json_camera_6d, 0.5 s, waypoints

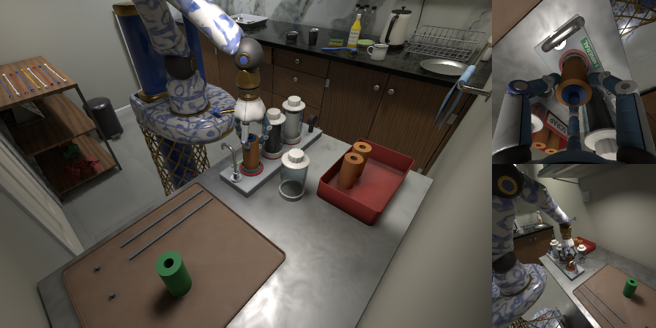R 13 -69 729, 4 74 67, 27 -65 71, 48, tips 0 -32 146, 28 16 146, -28 16 147. Base. Camera 582, -4 -74 -67
{"arm": {"position": [0.013, -0.069, 0.729], "rotation": [-0.963, -0.153, 0.224, 0.268, -0.653, 0.708], "gripper": 0.048, "thumb": [0.000, -0.032, 0.146], "index": [0.028, 0.016, 0.146], "middle": [-0.028, 0.016, 0.147]}, "base": [0.000, 0.000, 0.000]}

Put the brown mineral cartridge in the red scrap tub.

{"arm": {"position": [0.013, -0.076, 0.722], "rotation": [-0.963, -0.153, 0.224, 0.268, -0.653, 0.708], "gripper": 0.028, "thumb": [0.000, -0.010, 0.138], "index": [0.002, 0.001, 0.133], "middle": [-0.001, 0.001, 0.133]}, "base": [0.000, 0.000, 0.000]}
